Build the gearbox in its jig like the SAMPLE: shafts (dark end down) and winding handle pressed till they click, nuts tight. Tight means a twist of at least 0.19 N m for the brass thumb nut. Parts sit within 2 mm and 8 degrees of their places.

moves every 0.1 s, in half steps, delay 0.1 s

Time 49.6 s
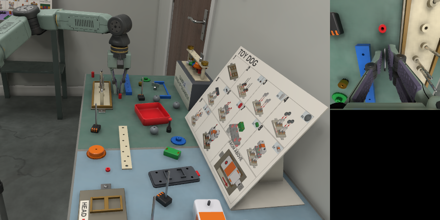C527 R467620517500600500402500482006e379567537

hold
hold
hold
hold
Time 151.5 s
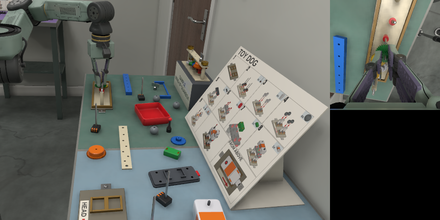C527 R451610508500600501410500457011e371563547

R500510500
hold
hold
hold
R500500500500500500510
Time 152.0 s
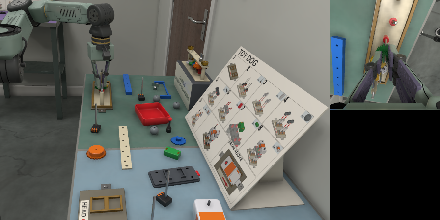C527 R451611508500600501410500457011e371564547

R500500500500500500508
hold
hold
R500496500
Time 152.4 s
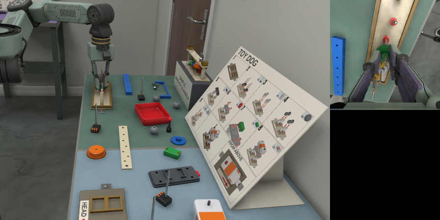C527 R451611508500600501410500457019e371564547

R500480500
R500462498
R506450494500498500500
R517442487500492500507
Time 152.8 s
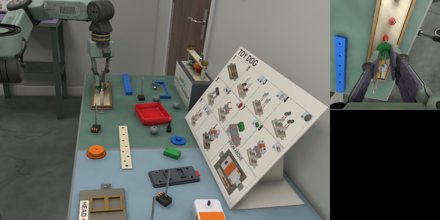C527 R451606508500600501410500457019e372560546

R538448464500480500500
R559462443500468500500
R573476431500464500500
R577486427498462500500e607468485
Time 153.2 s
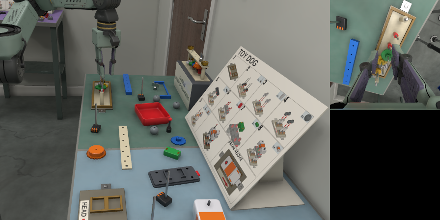C527 R461595499500600501419500442026e387547543

R575492425498462498500e617500489
R578496421500462498500e617502481
R576498423500464498500e613502471
R576496421500468498500e610502463
